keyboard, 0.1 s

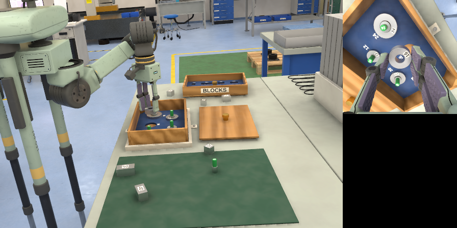R -104 403 1079, 1 100 -1, -75 1 66, 39. Base. Camera 1357, -3 38 93, 100 8 0

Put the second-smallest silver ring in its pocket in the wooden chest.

> a2 f17 w7 x10
